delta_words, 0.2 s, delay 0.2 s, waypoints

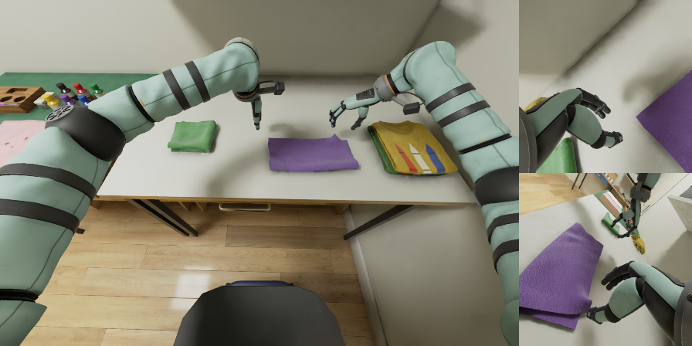R 258 368 408, 0 100 0, -96 0 28, 45, tips 13 11 105, 18 68 105, 3 68 105. L -6 363 417, 11 97 -21, -1 -21 -98, 37, tips 13 -15 105, 18 -64 106, 4 -64 105. Base. Head 0 41. Camera 1226, 0 84 54, 100 0 0

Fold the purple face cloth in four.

R left 1 up 4 near 1 ccw 1 tipleft 1t500499500i500500500m500501500 L left 3 up 4 away 2 tipaway 1 tipleft 1 open 1t500500500i500499500m500500500 B501500500 E500500
